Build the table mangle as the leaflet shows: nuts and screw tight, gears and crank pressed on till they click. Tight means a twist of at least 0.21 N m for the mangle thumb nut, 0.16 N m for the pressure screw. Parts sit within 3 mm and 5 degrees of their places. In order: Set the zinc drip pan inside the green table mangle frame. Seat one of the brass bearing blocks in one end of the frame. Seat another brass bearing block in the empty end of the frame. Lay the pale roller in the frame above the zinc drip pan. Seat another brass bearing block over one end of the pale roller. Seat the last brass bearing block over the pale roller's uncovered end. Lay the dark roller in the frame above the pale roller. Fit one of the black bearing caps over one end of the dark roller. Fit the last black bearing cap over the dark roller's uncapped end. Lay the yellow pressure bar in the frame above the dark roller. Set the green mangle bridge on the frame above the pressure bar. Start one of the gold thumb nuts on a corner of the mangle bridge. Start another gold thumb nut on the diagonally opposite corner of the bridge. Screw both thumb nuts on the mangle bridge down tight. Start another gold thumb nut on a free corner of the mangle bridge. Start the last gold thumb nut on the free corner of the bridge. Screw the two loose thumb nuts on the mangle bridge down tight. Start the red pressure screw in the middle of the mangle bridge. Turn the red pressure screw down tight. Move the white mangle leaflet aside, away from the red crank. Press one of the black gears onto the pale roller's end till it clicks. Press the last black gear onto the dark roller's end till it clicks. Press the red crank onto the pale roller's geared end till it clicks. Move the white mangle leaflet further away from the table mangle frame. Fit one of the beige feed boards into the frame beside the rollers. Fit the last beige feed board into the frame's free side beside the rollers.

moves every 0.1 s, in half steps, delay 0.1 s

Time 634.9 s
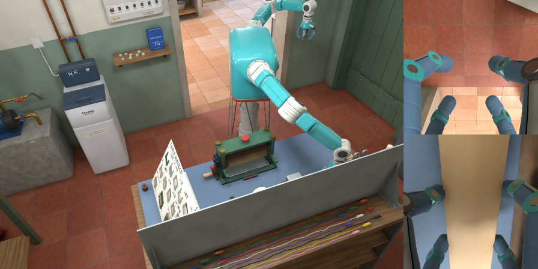C542 R637798492500600499447499415067t500461623i543500626m500541623r460500623e582705517 L660741752499600500454500411051t500532623i532500623m500468623r468500623e606698800

R512412566502480499500i481501497m497473492r528501491
R523438591501468497500t500508499i481501497m497473492r527501492
R529456606501462496500i481501497m497473492r527501492
R531464612501460496500i481501497m497473492r527501492
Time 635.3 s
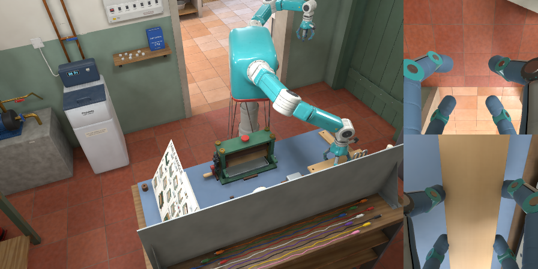C542 R640780506501600500460500408066t500461623i543500626m500541623r460500623e576696517 L660741752500600500454500411051t500532623i532500623m500468623r468500623e606698800

R531464612501460496500i481501497m497473492r526501492e517490505
R531464612501460496500t500507499i482501498m496474493r526501493e525492506
R530464610500460494500i483501498m496475493r525501493
R528466611501460496500t500506499i484501498m496475494r524501493
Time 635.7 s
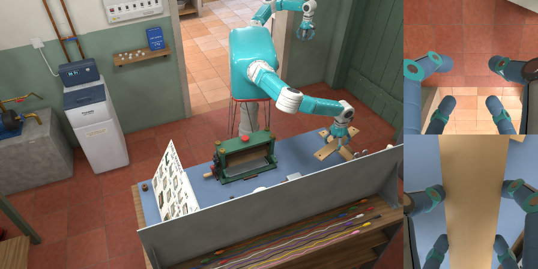C542 R647773530505600501489501401066t500461623i543500626m500541623r460500623e579694518 L660741752499600500454500411051t500532623i532500623m500468623r468500623e606698800

R528464611501460496500i484501498m496476494r524501493
R530464610498460494500i484501498m496476494r524501493
R530464610498460494500i484501498m495475493r524501493
R531464612498460494500i484501498m495475493r524501493e569504527
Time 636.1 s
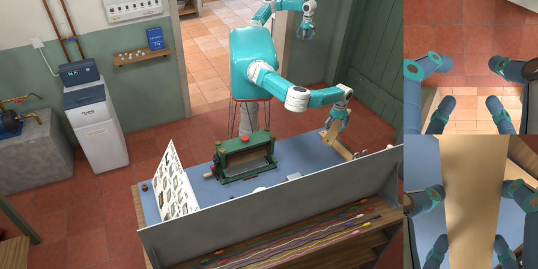C542 R654766553508600502519500402067t500461623i543500626m500541623r460500623e589695520 L660741752500600500454500411051t500532623i532500623m500468623r468500623e606698800

R528464611498460494500i484501498m495475493r524501493e571500532
R528464611498460494500i485501498m495475493r524501493e573502538
R528466611498460494500i485501498m495475493r524501493e576500548
R528466611497460492500i485501498m495475493r524501493
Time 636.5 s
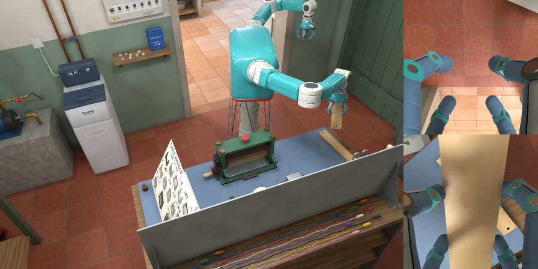C542 R661759577511599503547497412067t500461623i543500626m500541623r460500623e604696527 L660741752500600500454500411051t500532623i532500623m500468623r468500623e606698800

R528464611497462492500i485501498m495475493r524501493
R530464610495462493500i485501498m495475493r524501493
R529466606496462495500i485501498m495475493r524501493
R526468603496462495500t499506499i485501498m495475493r524501493
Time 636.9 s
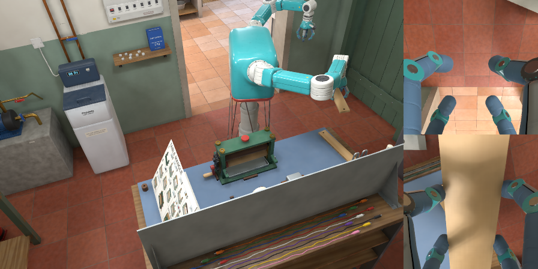C542 R669753601515599504571493430067t500461623i543500626m500541623r460500623e621695541 L660741752500600500454500411051t500532623i532500623m500468623r468500623e606698800

R522470592495466493500t499506499i486501498m494475493r524501493
R516476571498474494500t499506499i486501498m494475493r524501493e536488560
R511484545499484496500t499506499i486501498m494475493r525501493
R505490520t499506499i486501498m494475493r525501493
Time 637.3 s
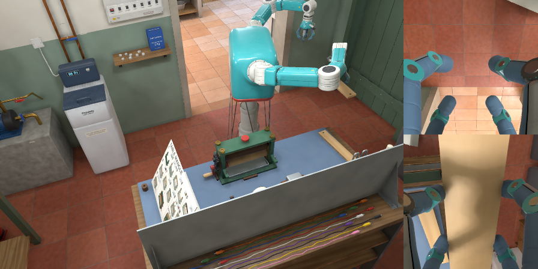C542 R674747621517598505586488450067t500461623i543500626m500541623r460500623e631694556 L660741752499600500454500411051t500532623i532500623m500468623r468500623e606698800

Rt499506499i486501498m494475493r525501493
R497496499t499506499i486501498m494475493r524501493
Rt499506499i486501498m494475493r524501493
Rt499506499i486501498m494475493r524501493 B500500499
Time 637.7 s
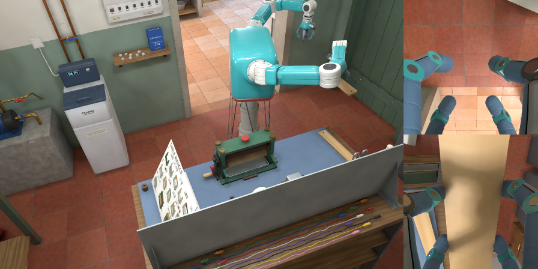C542 R675746623517598505587487452067t500461623i544500626m500541623r460500623e633693558 L660741752499600500454500411051t500532623i532500623m500468623r468500623e606698800

Rt499506499i486501499m494475493r525501493 B500500495
Rt499506499i487501499m494475493r525501493 B500500488
Rt499506499i487501499m494475493r525501493 B500500480
Rt499511498i479501497m494469490r534501488 B499499473
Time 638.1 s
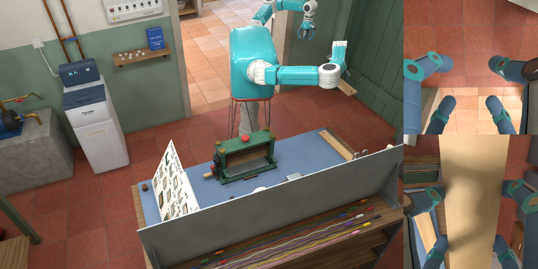C542 R675746622517598505586487451067t500461623i544500626m500541623r460500623e631693557 L661741751499600500453500412051t500532623i532500623m500468623r468500623e608698800

Rt499518495i468501492m494460483r541501481 L497498499 B499498468
R497496499i467501491m494459483r542501480 L499498498 B499497462
Rt499513497i476501495m494466488r533501488 B499496456
Rt499506499i486501498m493474492r525501492 B499495450
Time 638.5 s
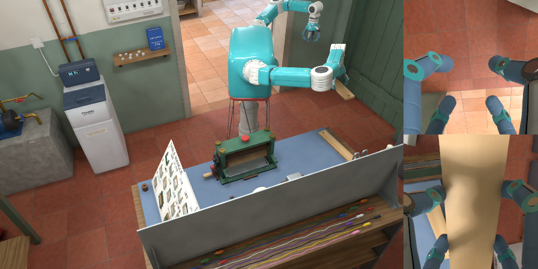C542 R670746612518598503581487443065t500462623i543500626m500541623r461500622e621693552 L668741742500600500445500417051t500532623i532500623m500468623r468500623e621698795

Rt499502500i493501499m493480495r520501495 B500493444
Rt499499500i497501500m493483496r517501496 L499498498 B499492439
R499498498t499502499i493501499m493480495r520501495 B499490436
Rt499512498i479501497m493468490r535501487 B499488430
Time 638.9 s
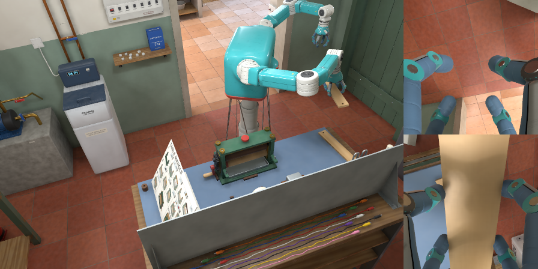C542 R661746596518598500571487431067t500460623i544500626m500541623r460500623e602693544 L680741724500600500432500427051t500532623i532500623m500468623r468500623e641698785

R497496499t499523493i463501489m494456479r546501476 B500486425
Ri464501489m494456479r546501476 L501498497 B500483423
Rt499517495i471501493m493461484r538501484 B500481421
Rt499510498i482501497m493469490r530501490 B500479422
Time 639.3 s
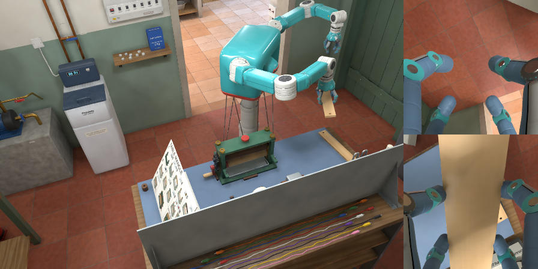C542 R643746577518598496554487417065t500462623i543500626m500541623r461500622e575693539 L690741698500600500418500443051t500532623i532500623m500468623r468500623e666698766

Rt499504499i490501499m492476493r523501493 B499476423
Rt499501500i495501500m492480495r520501495 B499473423
Rt499501500i497501500m492482496r518501496 B499470420
Rt499505499i490501499m492475493r528501491 B499468421
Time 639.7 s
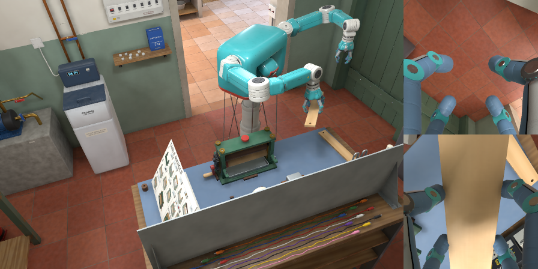C542 R621746561516598492532487406067t500460623i544500626m500541623r460500623e546693541 L696741666500600501406500465051t500532623i532500623m500468623r468500623e689698737

R499498498t499516496i474501495m493463486r540501482 L499498498 B499465425
Rt499523493i464501490m493456479r546501475 B498462428
Rt499520494i467501491m493458481r541501481 B498459433
Rt499514497i475501495m492464486r535501486 B498456436
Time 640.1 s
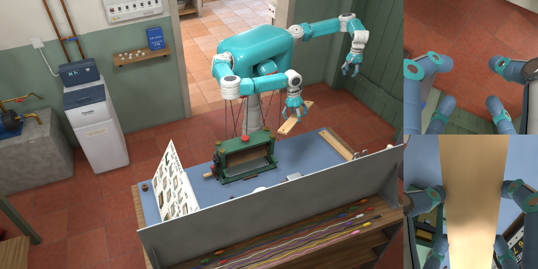C542 R594746548514598488507487401066t500462623i543500626m500541623r461500622e516693549 L694741631500600501400500491051t500532623i532500623m500468623r468500623e706698701

Rt499507499i486501498m492472491r527501491 B498453439
Rt499502500i494501499m491478494r521501494 B497450447
Rt499501501i498501500m491481496r519501496 B497447452
Rt499502500i497501500m491480496r519501496 B497444458
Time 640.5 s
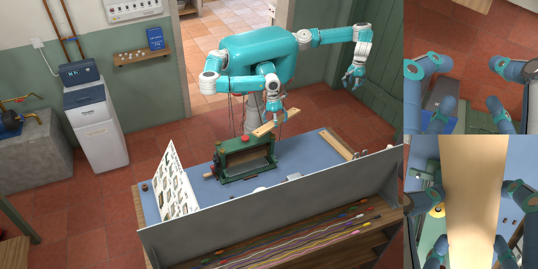C542 R568746543511598485483487402067t500461623i543500626m500541623r461500622e492693563 L684741599500600501401500515051t500532623i532500623m500468623r468500623e713698665

Rt499509498i486501498m492471491r533501488 L499498503 B497442462
Rt499522494i467501492m493457481r546501476 B497440459
Rt499522493i465501490m493456479r547501474 B497439445
Rt499518495i471501493m492460483r538501483 L498494505 B499438439
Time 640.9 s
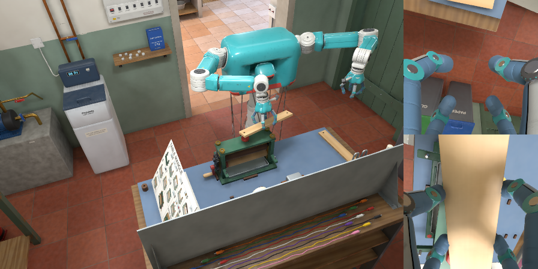C542 R556747543509598485472488405066t500461623i543500626m500541623r461500622e482693571 L678742586500600501403500526051t500532623i532500623m500468623r468500623e713698649

Rt499511498i482501497m491468489r531501489 B502437444
Rt499504500i492501500m491476494r523501494 B505436457
Rt499500500i498501500m490481496r518501496 B508435483
Rt499499500i500501500m491483496r516501496 L506498504 B508434505
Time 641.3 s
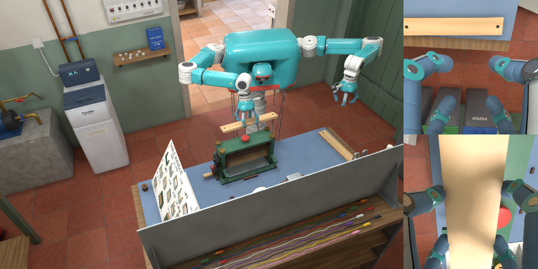C542 R533746548506598483455487412066t500461623i543500626m500541623r461500622e467693588 L661741567500600501410500543051t500532623i532500623m500468623r468500623e708698622

R506494506t499503500i494501500m491478495r526501492 B506433512
Rt499517495i474501494m492463485r541501481
Rt499524492i463501489m493455478r547501473
Rt499523492i464501489m493454478r547501473
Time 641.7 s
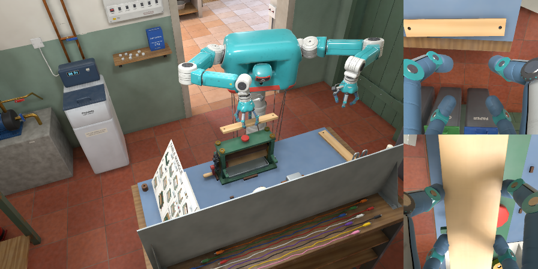C542 R537746546506598483457487411067t500461624i543500626m500541623r461500622e469693585 L664741569500600501409500541051t500532623i532500623m500468623r468500623e709698625

Rt499516496i474501494m492462485r536501485
Rt499508499i486501498m491471491r528501491
Rt499503500i493501500m491477494r522501494
Rt499501500i498501500m491480496r519501496
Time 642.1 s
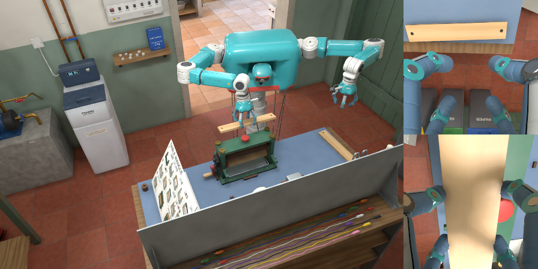C542 R533746547506598483454487412066t500461623i543500626m500541623r461500622e466693589 L661741565500600501410500544051t500532623i532500623m500468623r468500623e708698620

Rt499501500i499501500m491482496r518501496
Rt499506499i491501499m491474493r530501490
Rt499520494i470501492m492459482r544501477
R499500503t499524493i464501490m493455478r548501473 B500500500
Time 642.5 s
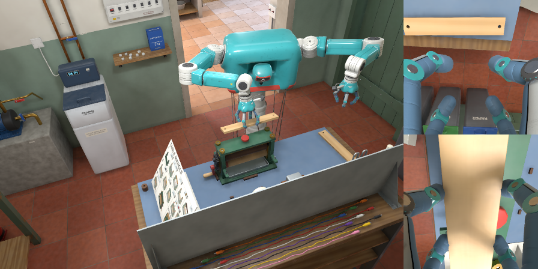C542 R537746546506598483457487411068t500460624i544500626m500541623r461500623e469693585 L664741569500600501409500541051t500532623i532500623m500468623r468500623e709698625

R492522507t499520494i469501492m492458481r541501481
R484546514500502500500t499513497i478501496m491465487r534501487 L499498504
R489572523t499507499i488501499m491472492r527501492 L509494514500496500500
R481594519500502500500t499503500i494502500m490477494r522501494 L509498507
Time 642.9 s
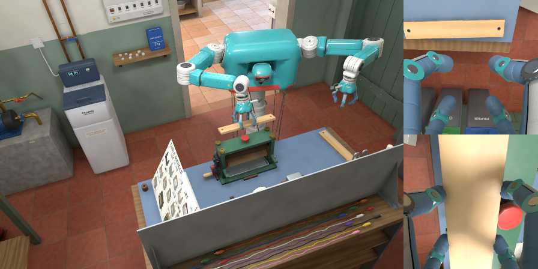C542 R533751549506598483455487411066t500462623i543500626m500541623r461500622e466696588 L662741569500600500409500543051t500532623i532500623m500468623r468500623e709698624

R472600523502504499500t499502500i497502500m490479495r520501495 L503498503
R464596530502506499500t499503500i496502500m490479495r521501495 L496496501
R460606531506506506500t500512497i473500496m500469492r530500490e484544508 L494498496499502498500
R499500492500500500500t500518495i461500492m500461488r537500485 L497500492500500500500
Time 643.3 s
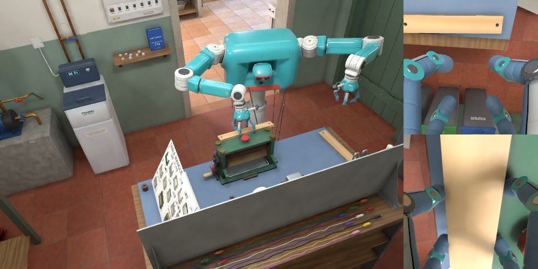C542 R532764551509597477454484412068t500461624i548500624m500542621r461500623e461703588 L665741571500600500408500540051t500532623i532500623m500468623r468500623e710697626

Ri458500491
Ri465500492m500461486r537500484 L503500501
Ri465500491
R502504495504500501500
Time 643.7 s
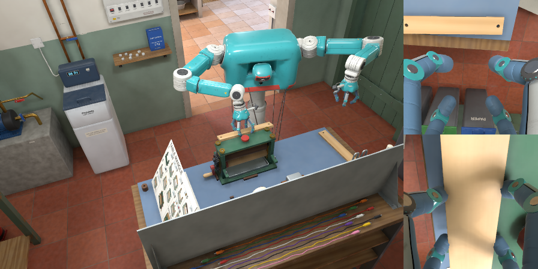C542 R531764550510596476455483413065t500463623i544500625m500541622r461500623e460703588 L664741570500600500408500540051t500532623i532500623m500468623r468500623e710697626

hold
R501502497
R501500497
R500498500
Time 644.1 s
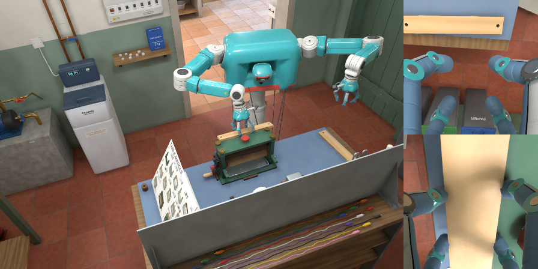C542 R531764550510597476455483412065t500463623i544500625m500541622r461500622e460703588 L665741570500600500408500540051t500532623i532500623m500468623r468500623e710697626

hold
R497496503t500511497i471500494m500467490r532500488
R488490513510500499500t500508498i477500496m500471492r527500491
R476488523516500497500t500505499i480500497m500474494r524500493
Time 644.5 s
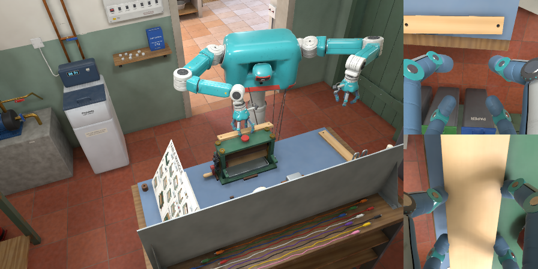C542 R531764550510597477455484412065t500463623i544500625m500541622r461500623e460703589 L665741570500600500408500540051t500532623i532500623m500468623r468500623e710697626

R464506530511500496500t500505499i481500497m500475494r523500493
R460532531t500506499i479500497m500473494r525500493
R467554516t500508498i476500496m500471492r528500491
R481564500t500509498i475500495m500470491r529500490
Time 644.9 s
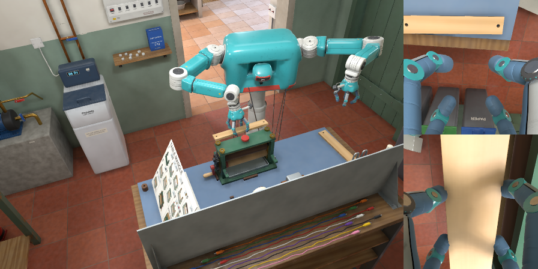C542 R524766556512598485455492411066t500462623i544500625m500542622r461500623e454704593 L665741570500600500408500540051t500532623i532500623m500468623r468500623e710697626

R491558493
R494544494
R497522499i475500496r528500491
Ri476500496
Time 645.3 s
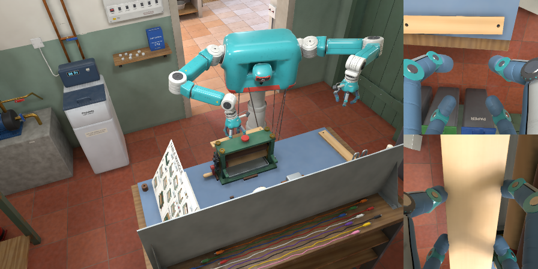C542 R521779555512598485455492411066t500462623i544500625m500541622r461500623e452711594 L665741570500600501408500540051t500532623i532500623m500468623r468500623e710697626

hold
hold
hold
hold
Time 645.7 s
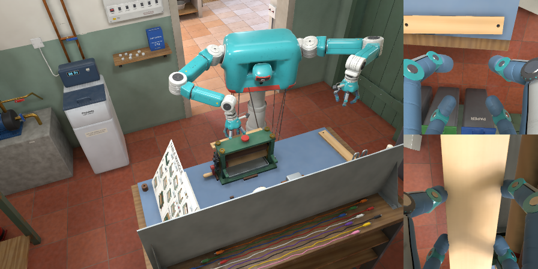C542 R521780555512598485455492411066t500462623i544500626m500541622r461500623e453712594 L665741570500600500408500540051t500532623i532500623m500468623r468500623e710697626

R499494503
hold
R499496503
hold
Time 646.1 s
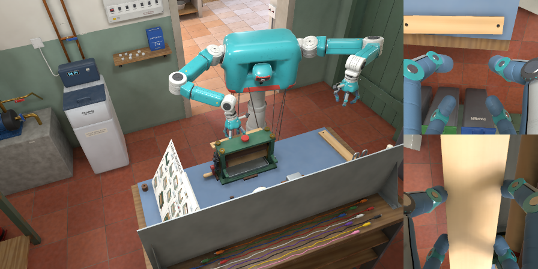C542 R521780555512598485455492411066t500462623i544500626m500541622r461500623e452712594 L665741570500600500408500540051t500532623i532500623m500468623r468500623e710697626

hold
R505504485e510500492
R511512471e522504484
R510516473498500501500 L500498500
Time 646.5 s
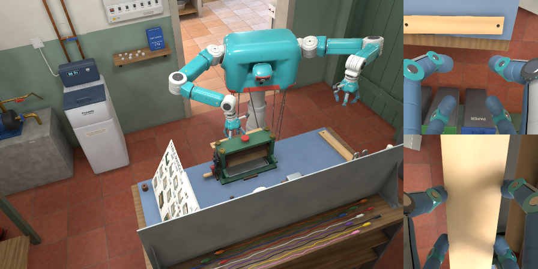C542 R521780554512598485455492411066t500462623i544500626m500541622r461500623e453712593 L665741570500600500408500540051t500532623i532500623m500468623r468500623e710697626

R507516485
R502508495
hold
hold
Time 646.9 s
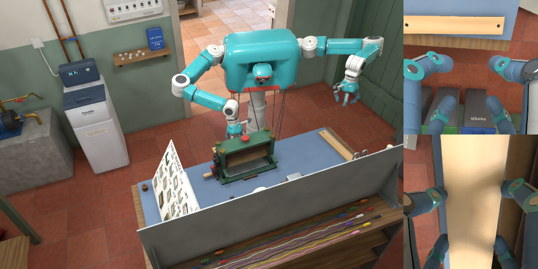C542 R523784550512598484455491411066t500462623i544500626m500541622r461500623e456713591 L665741570500600501408500540051t500532623i532500623m500468623r468500623e710697626

hold
R499500503
R499504503
R501506502
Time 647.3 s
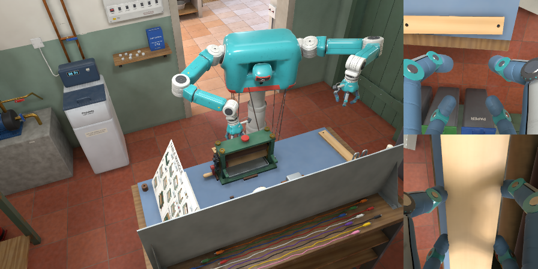C542 R523784550512598484455491411066t500462623i544500626m500541622r461500623e456714591 L665741570500600500408500540051t500532623i532500623m500468623r468500623e710697626

R501508502
R501508502
R501508502
R501506502
